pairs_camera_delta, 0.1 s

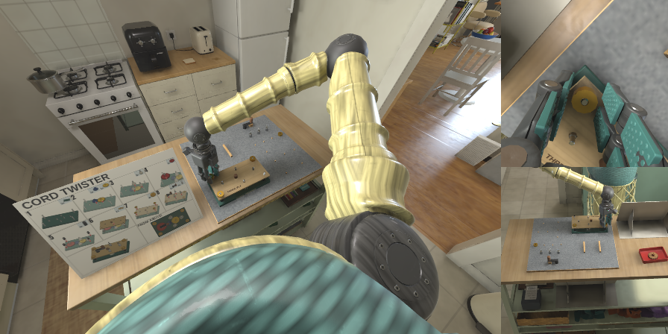R -169 32 765, 0 65 76, 50 -66 56, 36. Base. Head -36 50. Camera 1594, 0 -65 -76

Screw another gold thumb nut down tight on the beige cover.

position x=+0 y=+0 z=+1 rotation rx=+0.0 ry=-16.2 rz=-19.1 | base forward=+0 left=+0 turn_left=+0.0
